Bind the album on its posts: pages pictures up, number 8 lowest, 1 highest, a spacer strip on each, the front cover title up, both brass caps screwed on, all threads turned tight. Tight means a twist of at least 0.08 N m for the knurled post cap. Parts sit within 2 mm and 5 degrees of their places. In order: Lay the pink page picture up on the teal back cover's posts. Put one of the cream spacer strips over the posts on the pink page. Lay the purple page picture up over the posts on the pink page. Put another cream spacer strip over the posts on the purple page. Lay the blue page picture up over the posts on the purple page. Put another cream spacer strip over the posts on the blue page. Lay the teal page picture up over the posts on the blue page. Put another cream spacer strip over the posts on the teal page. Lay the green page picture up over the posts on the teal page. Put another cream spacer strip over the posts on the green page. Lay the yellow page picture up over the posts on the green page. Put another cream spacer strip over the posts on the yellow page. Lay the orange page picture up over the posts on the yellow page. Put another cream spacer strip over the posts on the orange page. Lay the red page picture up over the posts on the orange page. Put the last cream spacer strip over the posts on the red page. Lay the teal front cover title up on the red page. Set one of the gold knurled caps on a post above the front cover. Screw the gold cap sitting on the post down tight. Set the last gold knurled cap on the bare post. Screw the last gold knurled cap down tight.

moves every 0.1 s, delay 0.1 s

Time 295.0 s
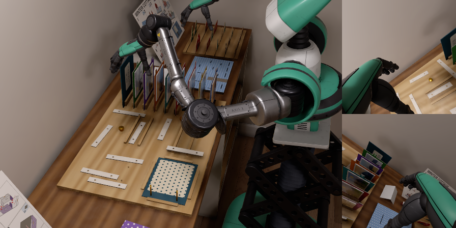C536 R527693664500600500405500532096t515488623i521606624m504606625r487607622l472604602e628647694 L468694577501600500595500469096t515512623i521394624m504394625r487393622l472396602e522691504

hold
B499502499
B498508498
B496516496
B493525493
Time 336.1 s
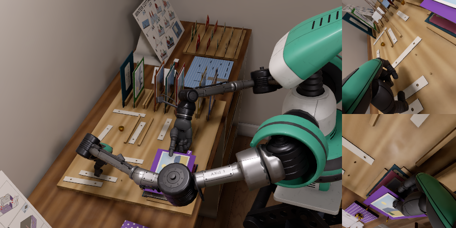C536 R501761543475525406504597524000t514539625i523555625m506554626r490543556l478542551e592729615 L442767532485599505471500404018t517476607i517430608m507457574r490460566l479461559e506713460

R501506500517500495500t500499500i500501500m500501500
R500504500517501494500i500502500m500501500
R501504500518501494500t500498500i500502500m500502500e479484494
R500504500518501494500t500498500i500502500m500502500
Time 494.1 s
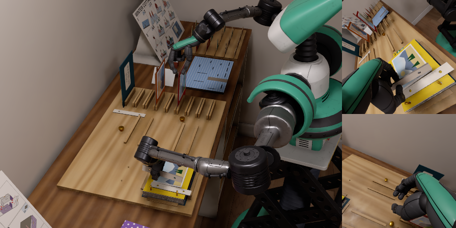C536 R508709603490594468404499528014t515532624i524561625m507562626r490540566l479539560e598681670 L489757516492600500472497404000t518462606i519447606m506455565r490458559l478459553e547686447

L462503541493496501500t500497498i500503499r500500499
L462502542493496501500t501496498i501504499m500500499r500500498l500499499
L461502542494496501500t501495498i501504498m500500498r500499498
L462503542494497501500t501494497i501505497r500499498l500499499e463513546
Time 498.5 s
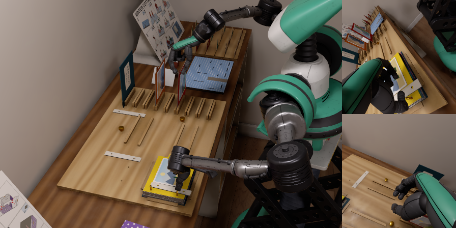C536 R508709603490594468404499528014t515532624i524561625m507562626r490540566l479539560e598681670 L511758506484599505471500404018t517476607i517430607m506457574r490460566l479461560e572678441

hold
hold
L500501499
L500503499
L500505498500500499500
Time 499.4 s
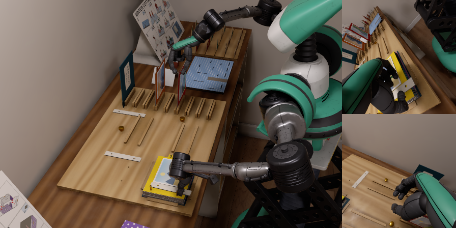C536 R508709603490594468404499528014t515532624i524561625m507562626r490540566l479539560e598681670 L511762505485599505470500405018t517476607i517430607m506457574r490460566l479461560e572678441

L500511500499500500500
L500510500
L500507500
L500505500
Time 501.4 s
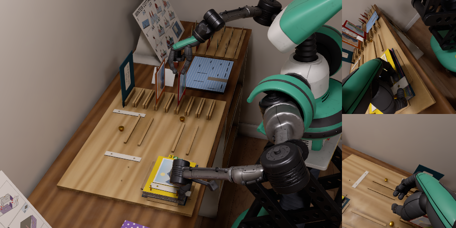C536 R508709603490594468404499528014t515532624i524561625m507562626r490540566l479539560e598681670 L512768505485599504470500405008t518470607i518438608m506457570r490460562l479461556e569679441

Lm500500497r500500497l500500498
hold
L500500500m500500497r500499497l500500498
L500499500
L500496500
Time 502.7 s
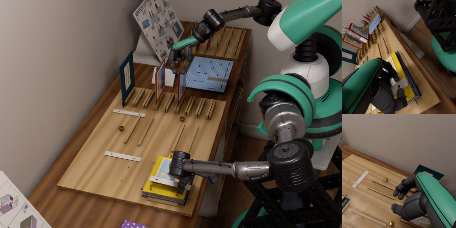C536 R508709603490594468404499528014t515532624i524561625m507562626r490540566l479539560e598681670 L511760504484599505470500405009t518470608i518438608m506455563r490458556l478459551e573677441

L491497493501498503500
L491499494501499503500
L493500495501499503500
L496500498
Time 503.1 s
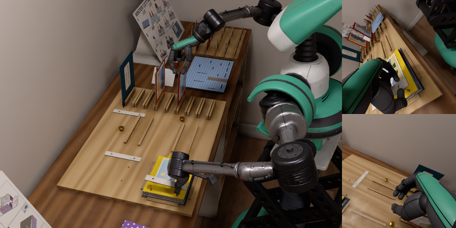C536 R508709603490594468404499528014t515532624i524561625m507562626r490540566l479539560e598681670 L508758502480598506472500404009t518470608i518438608m506455563r490458556l478459551e574678440

hold
hold
hold
L500501500
L500501500499500499500
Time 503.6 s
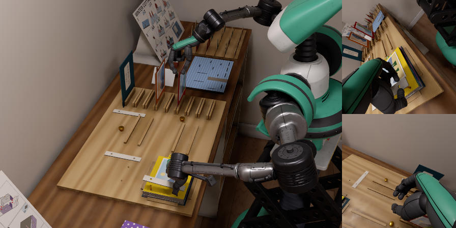C536 R508709603490594468404499528014t515532624i524561625m507562626r490540566l479539560e598681670 L507758502479597506472500404009t518470608i518438608m506455563r490458556l478459551e574678440

L500503500499499498500
L500504501499499497500
L499505501499498497500
L499505501
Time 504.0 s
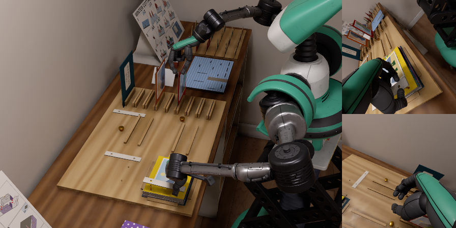C536 R508709603490594468404499528014t515532624i524561625m507562626r490540566l479539560e598681670 L507759502482598505473500404009t518470608i518438608m506455563r490458556l478459551e573678441

L500503500500499498500
L500502500
hold
hold
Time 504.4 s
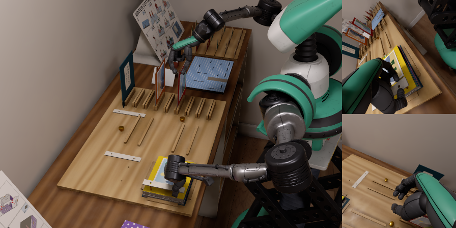C536 R508709603490594468404499528014t515532624i524561625m507562626r490540566l479539560e598681670 L506761502484599504475500403009t518470608i518438608m506455563r490458556l478459551e571678441

hold
L501500500
hold
L500501500
L500503500500499499500
L500504501t501483490i503515492r500499499
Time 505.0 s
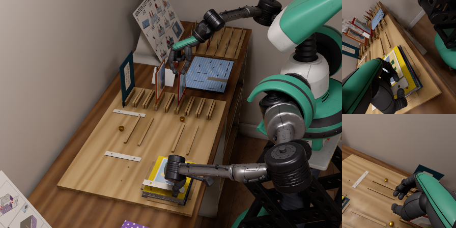C536 R508709603490594468404499528014t515532624i524561625m507562626r490540566l479539560e598681670 L506761502484599504475500403009t518470608i518438608m506455563r490458556l478459551e571678441

L501505501
L501506500
L501507500
L500507500
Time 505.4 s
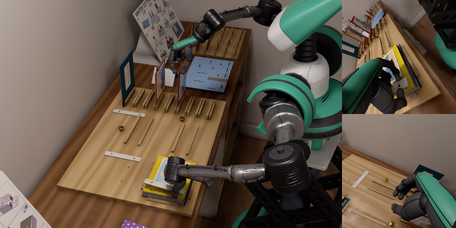C536 R508709603490594468404499528014t515532624i524561625m507562626r490540566l479539560e598681670 L507763502485599504476500403008t518470607i522438609m506455563r490457556l478459551e570679441

hold
L500501501
hold
hold
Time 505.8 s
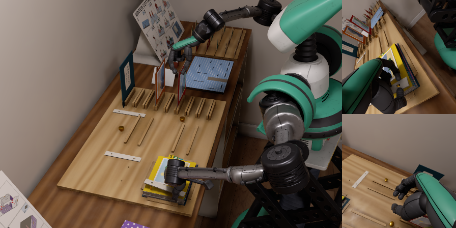C536 R508709603490594468404499528014t515532624i524561625m507562626r490540566l479539560e598681670 L506765502484599504476500403008t517469606i522438609m506455563r490457556l478459551e569679441

hold
L500500500t502487493i498515492
Lt502489494i498513493
L500499500499498500500
Lt501490494i502512493
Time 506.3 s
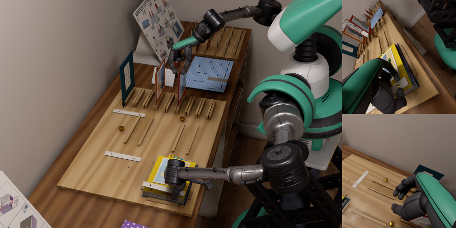C536 R508709603490594468404499528014t515532624i524561625m507562626r490540566l479539560e598681670 L507765502485599504476500403008t518469607i518437610m506455563r490457556l478459551e569679441

L500499500500497500500t501491495
hold
L499499500500497500500
L499499500500497500500t501491495i502511494
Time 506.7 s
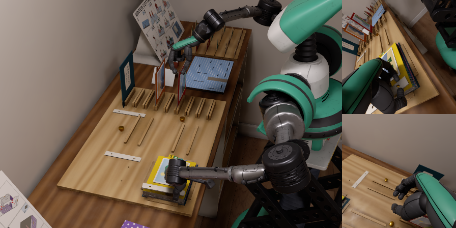C536 R508709603490594468404499528014t515532624i524561625m507562626r490540566l479539560e598681670 L507765502485599503479500402009t518470607i518437609m506455563r490457556l478459551e570679441

L500499499500497500500
hold
L500499500500499500500
L500499500500499500500
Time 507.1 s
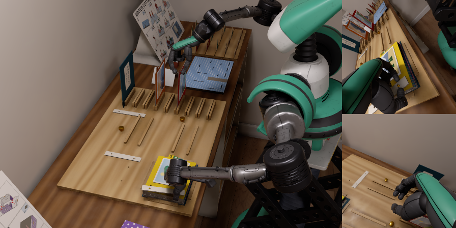C536 R508709603490594468404499528014t515532624i524561625m507562626r490540566l479539560e598681670 L506764502484599503483500402009t518470607i518437609m506455563r490457556l478459551e570678441

hold
L500500500
hold
Lt500492496
hold
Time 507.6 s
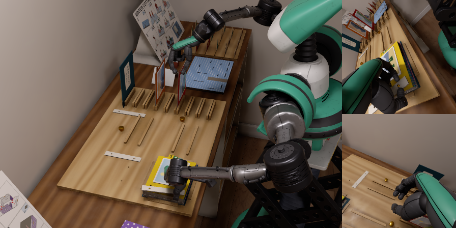C536 R508709603490594468404499528014t515532624i524561625m507562626r490540566l479539560e598681670 L506764502484599503483500401009t518470607i518437609m506455563r490457556l478459551e570678441

hold
L500499500500501500500
L500499500500503500500
L500499500500504500500
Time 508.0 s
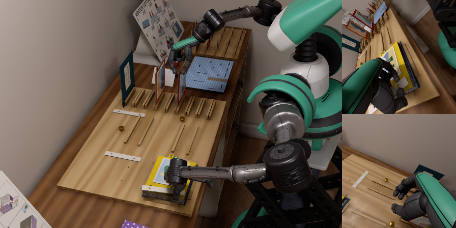C536 R508709603490594468404499528014t515532624i524561625m507562626r490540566l479539560e598681670 L506764502485599503482500402009t518470607i518438609m506455563r490457556l478459551e570678441

L501499500500505500500
L501499500500505500500
L500499500500505500500
L500499500500505500500
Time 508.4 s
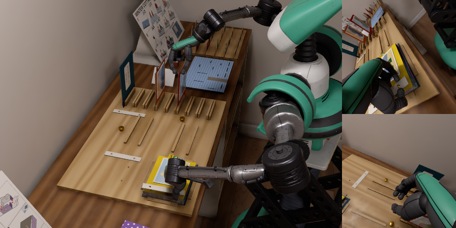C536 R508709603490594468404499528014t515532624i524561625m507562626r490540566l479539560e598681670 L507764502485599504476500403009t518470607i518438609m506455563r490457556l478459551e569679441

L500500500500505500500
L501500500500506500500
L501500500500505500500
L500499500500504500500
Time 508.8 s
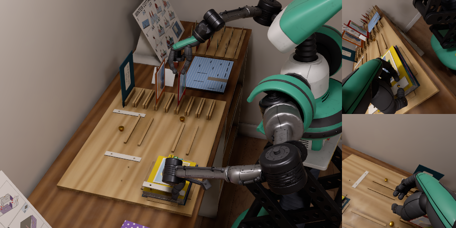C536 R508709603490594468404499528014t515532624i524561625m507562626r490540566l479539560e598681670 L507764502485599505468500405009t518470607i518438609m506455563r490457556l478459551e568679441

L500500500500503500500
L500500500500502500500
hold
L500499500500501500500
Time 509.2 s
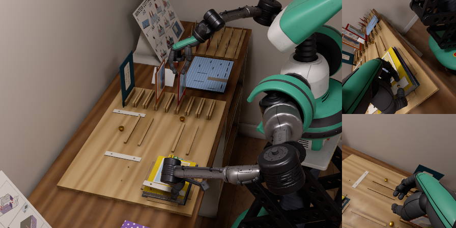C536 R508709603490594468404499528014t515532624i524561625m507562626r490540566l479539560e598681670 L507764502485599506465500406009t518470607i518438609m506455563r490457556l478459551e567680441

hold
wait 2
L501500500500500499500
L501501501499500498500
L500501501499499497500
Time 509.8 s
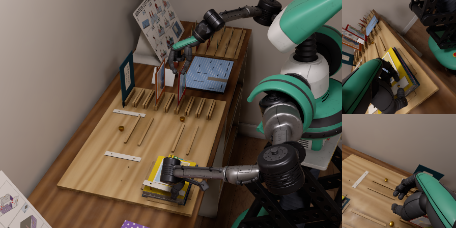C536 R508709603490594468404499528014t515532624i524561625m507562626r490540566l479539560e598681670 L507764502486599506464500407009t518470607i518438609m506455563r490457556l478459551e567680441

L499501500499500496500
L499501500499500496500
L500501500499500496500t499492496i502511493
L500500500499500497500
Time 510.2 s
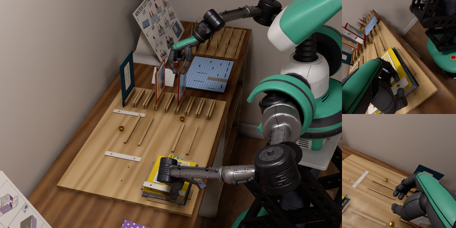C536 R508709603490594468404499528014t515532624i524561625m507562626r490540566l479539560e598681670 L507764502491599504464501407009t518470607i518438609m506455563r490457556l478459551e564681442

L500500500499500498500
hold
L500500500500500499500
hold
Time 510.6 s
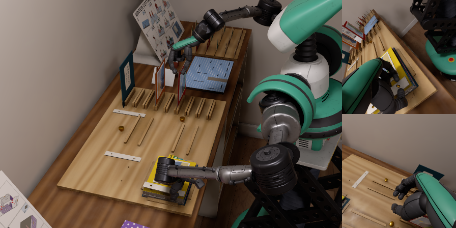C536 R508709603490594468404499528014t515532624i524561625m507562626r490540566l479539560e598681670 L507765502494600503464501407009t518471608i518438608m506455563r490457556l478459551e562681442

hold
R497501506501500500500 L500501501
R494503514503500499500 L500502501499500499500
R488506527506500498500 L500504501499499498500
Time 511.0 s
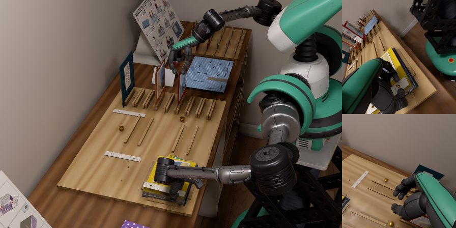C536 R508709604490594469404499528014t515532624i524561625m507562626r490540566l479539560e598681670 L507765502495600503464501407009t518471608i518438608m506455563r490457556l478459551e562681442

R484508537508500498500 L500504501499499497500t499493497i501508497
R481509544510500498500 L500503501t500498499i501503499
R480509547511500498500 L500502500t500501500i500499500
R480509548511500498500e497498498 Lt500502500i500498500
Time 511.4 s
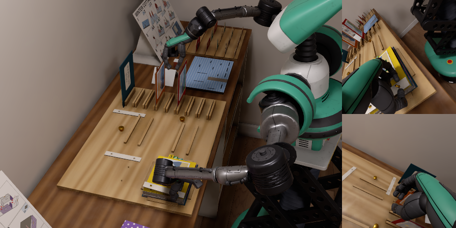C536 R502713618493597479404499528014t515532624i524561625m507562626r490540566l479539560e599682670 L507766502498600502465501406009t518471608i518439608m506455563r490457556l478459551e560682443

R481510548511501498500e496496497 Lt500503500i499497500
R482510546510501498500 L500498500t499505501i499493500m500501504r500501502l500501502
R483509542509500498500 L500497500t499504499i499493500m500501506r500502506l501502505
R487507531507500498500 L501492500m500500506r500501504l500501504e504502499
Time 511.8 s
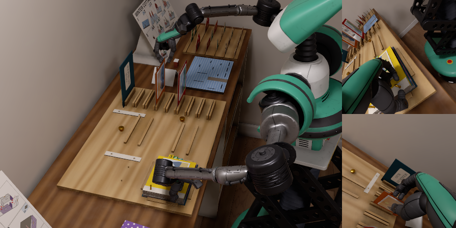C536 R494717639497600494404499528014t515532624i524561625m507562626r490540566l479539560e597681669 L507767502498600502465501406014t518474608i518435608m506455564r490458556l478459552e560682443

R491504520505500499500 L500486501m500500506r500502504
R496502510503500500500 L496482505m500501505r500501505l500500502
L490482512500500501500m500501504
L481486523501499502500
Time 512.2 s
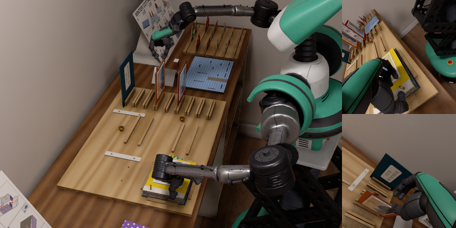C536 R490719649499600501404499527014t515532624i524561625m507562626r490540566l479539560e595682668 L506762503497600502465501406019t517477607i517430608m506456572r490460563l478460556e562682442

L473492532501499503500r500500502l501500502
L468496538501499503500
L465498540501498503500
R500499500 L464500540501498503500l500500501
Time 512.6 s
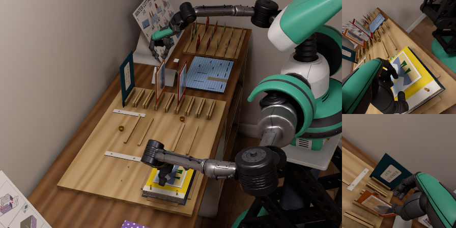C536 R490719649499600501404499527014t515532624i524561625m507562626r490540566l479539560e595682668 L496758515494600503466501406019t517477607i517430608m506457574r490460566l479460558e551685445

L465502540501498504500l500501501
L466506539
L465509539501498504500
L465512539501498504500
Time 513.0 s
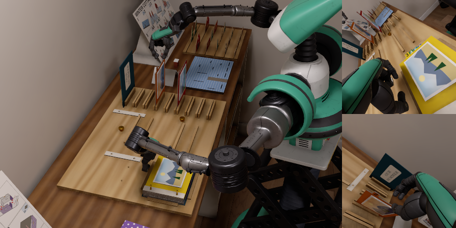C536 R490719649499600501404499527014t515532624i524561625m507562626r490540566l479539560e595682668 L481759531491600504469501405019t517477607i517430608m506457574r490460567l478461560e536692454

L466513539501498504500
L468514537501499503500e472512534
L471513534501499503500
L478509526500499503500
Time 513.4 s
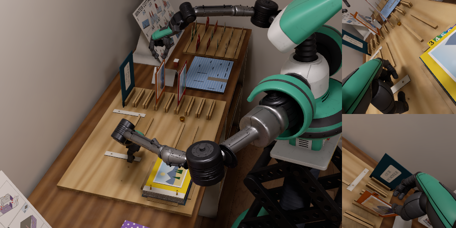C536 R490719649499600501404499527014t515532624i524561625m507562626r490540566l479539560e595682668 L467764547487599505471501404019t517477607i517430608m506457574r490460567l478461560e523699468

L486506517500499502500
L493502507
hold
L500500500
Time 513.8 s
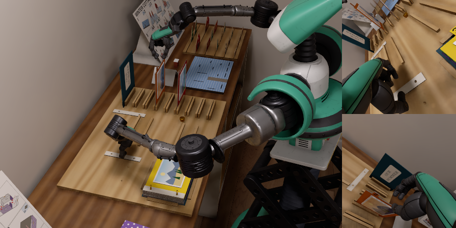C536 R490719649499600501404499527014t515532624i524561625m507562626r490540566l479539560e595682668 L460767556485599505472501404019t517477607i517430608m506457574r490460567l478461560e518702476

hold
hold
R500503500 L500502499
R500506499 L500505499
R500511499 L501509499500500501500
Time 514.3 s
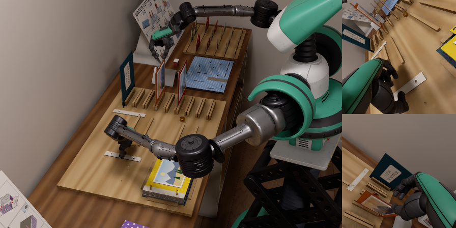C536 R490719649499600501404499527014t515532624i524561625m507562626r490540566l479539560e595682668 L460767556485599505472500404019t517477607i517430608m506457574r490460567l478461560e518702476

R500515499 L501512499
R499519499 L501513498
R499520499e500505500 L500512499500499500500
R499520499 L500510499
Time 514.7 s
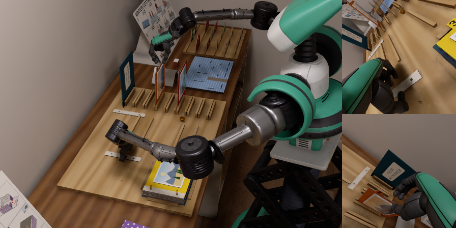C536 R490726648499600501404499527014t515532624i524561625m507562626r490540566l479539560e595685668 L460772555484599505472500404019t517477607i517430608m506457574r490460567l478461560e518703477

R499518500 L501508499
R500515500 L501505499
R500509500 L500503500
R500504500
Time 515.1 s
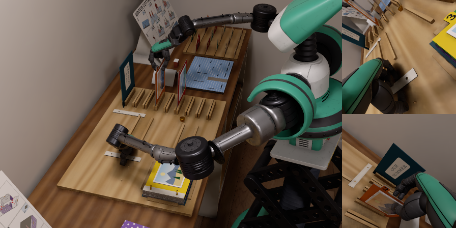C536 R489733648499600501404499527014t515532624i524561625m507562626r490540566l479539560e595687668 L460775555484599505473500404019t517477607i517430608m506457574r490460567l478461560e518704477

R500501500500501500500
Li499500500
R500500500t500503500i500497500m500497500 Lt500497499i500502500
Rt500505500i500495500m500494500 Lt500495499i500505500
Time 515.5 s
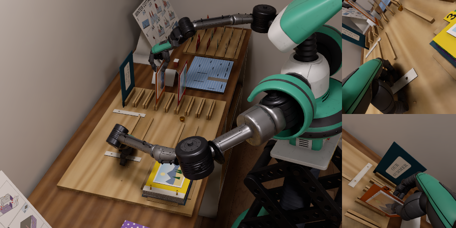C536 R490734648499600501404499528014t515532624i524561625m507562626r490540566l479539560e595688668 L460775555484599505473500404018t517477607i517430607m506457574r490460567l478461560e518704477

Rt500505500i500495500 Lt500495500
Rt500505500i500494500m500494500 Li500504500
Rt500505500i500494500m500494500 Li500504501
Rt500501499i500497499m500499499 Lt500498500i500504501
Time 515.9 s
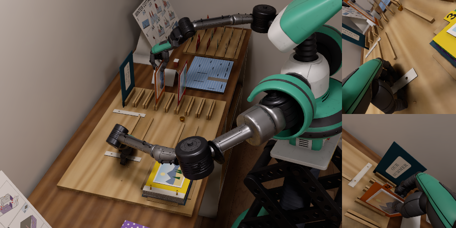C536 R489734648499600501404499528003t515537625i524556626m507555626r490540566l479539560e595688668 L460775555484599505473500404011t517472607i518435607m506457574r490460567l478461560e518704477

Rt501506498i499498499m499498498l500500499 Lt500498500i500504501
Rt502512496i498497498m499496497r500500497l500500497 Lt501497500i501505501
Rt502514495i498495498m499494497l501500497 Lt500499499i500502499r500499499
Rr500500497 Lt501496497i501504497m500500498r500500497l501499498
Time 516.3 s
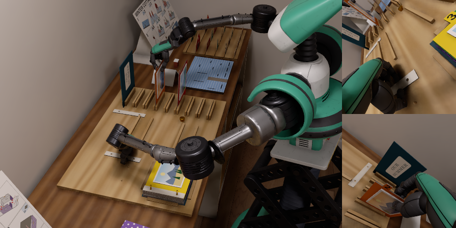C536 R490734648499600501404499528001t515538624i524554626m506554625r490540565l478539558e595688668 L460775555484599505473500404008t517471607i518438608m506457574r490460567l478461560e518704477

Ri499493498m500493497r500500497l501501498 Lt501493496i501506496m500500497
Rl500500498 Lm500500497r500500497l501500497
Rt501512496r500500497l500500498 Lm500500497r500500497l501500497
Rt501513496m499494497r500500497l500500498 Lm500500497r500500497
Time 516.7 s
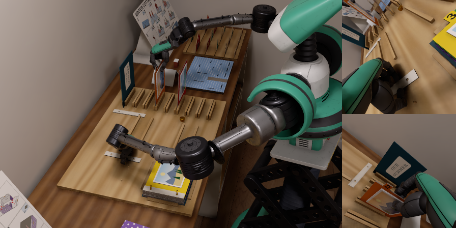C536 R489734648499600501404499528000t515538624i524554626m507554625r490540561l479540555e595688668 L460775555484599505473500404008t517470607i518437607m506457571r490460563l479461557e518704477

Lm500500497r500500497l500500498
Rr500501498l500501498 Lm500500497r500500497l500500498
R500498500 L500499500
R500497500 L500498500m500500497r500499498l500499498
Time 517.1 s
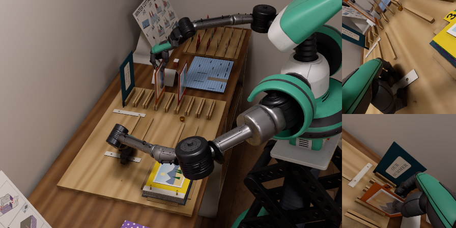C536 R490734648499600501404499528000t515538624i524553626m506554625r491541558l479540553e595688668 L460775555484599505473500404008t517470607i518437607m506457567r490460560l479460554e518704477

R500492500r499501499l500501499 L500495499t500496498i501506498m500500497r500499498l500499498
R500487499 L501491497t500498498i501504498m500499498
R499482494499500501500 L504487490500500501500t499499499i500503499r499498499l500499500
R498481488497500501500r500501499 L506484481m500499501r499498500
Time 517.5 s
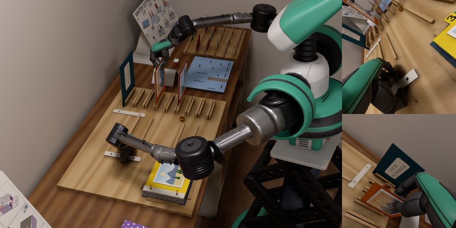C536 R489732648499600501404499528000t515538624i524554626m506554625r490542557l478541551e595687668 L460774554484599505473500404008t518470607i518437608m506456564r490460557l479459552e518704476

R495482476493500502500 L509481470501500502500m500500502r500499501l500500501
R491484465489500503500e491497493 L512479461501500502500
R488487455486499504500e488499491 L514479455501500502500i501504498
R487488451485500504500e486502489 L514479454501500502500t500498498
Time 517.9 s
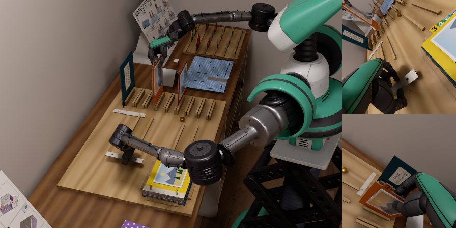C536 R487725639496600492404499528000t515538624i524554626m506554625r490542556l478542551e592685666 L464766543481598505473500404009t517470607i518437608m506456565r490458558l478459553e525699466

R488490451485501503500e486504488 L514480454501500502500t500497498i501505498m500500499r500499499l500499499
R490491454485503502500e486503488 L513481453501500502500t500496498m500499498
R496491461486505499500 L514484452501500502500t500495498i501506497r499499498
R503493467486507495500 L515488451500500502500t500495497i501507496
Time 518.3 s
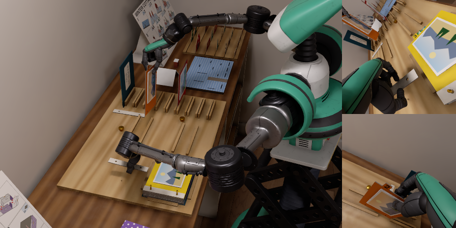C536 R482720618491595471405500530000t515538624i524554626m506554625r490542556l478542551e586686661 L469758524477597507473500404009t518470607i518437608m506455564r490457557l478458552e537692453

R507494471487509492500 L514489451500500503500m500500499l501500499
R509499474487510490500 L515492451501500502500t500493497i501509497
R510503475487511489500 L514492453501500502500t500494497i501507497l500500499
R509507476487511489500 L513493457500500502500t500496498i501505498
